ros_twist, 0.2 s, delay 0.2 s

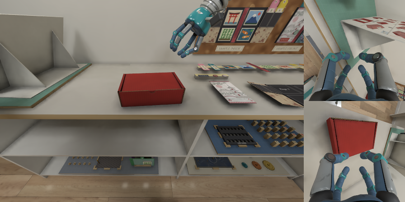R 573 -98 973, -4 57 -82, 66 63 40, 40, tips 0 -27 123, 27 0 123, 0 27 123, -27 0 123. L 400 560 929, 75 0 -66, 59 43 68, 32, tips 0 23 123, 23 0 122, 0 -22 122, -23 0 122. Base. Head 0 38. Camera 163 0 1055, 79 0 -62, 0 -100 0

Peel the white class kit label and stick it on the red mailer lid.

right_twist: {linear: {x: 0.000, y: 0.000, z: 0.000}, angular: {x: 0.00, y: 0.00, z: 0.00}}
right_gripper: {position: 0.041}
right_thumb: {thumb_x: 0.000, thumb_y: 0.000, thumb_z: 0.000}
right_index: {index_x: 0.000, index_y: 0.000, index_z: 0.000}
right_middle: {middle_x: 0.000, middle_y: 0.000, middle_z: 0.000}
right_ring: {ring_x: 0.000, ring_y: 0.000, ring_z: 0.000}
left_twist: {linear: {x: 0.028, y: 0.133, z: -0.020}, angular: {x: 0.39, y: -0.25, z: -0.21}}
left_gripper: {position: 0.037}
left_thumb: {thumb_x: 0.000, thumb_y: 0.000, thumb_z: 0.000}
left_index: {index_x: 0.000, index_y: 0.000, index_z: 0.000}
left_middle: {middle_x: 0.000, middle_y: 0.000, middle_z: 0.000}
left_ring: {ring_x: 0.000, ring_y: 0.000, ring_z: 0.000}
cmd_vel: {linear: {x: 0.000, y: 0.000}, angular: {z: 0.00}}
head: {pan: 0.00, tilt: 0.00}
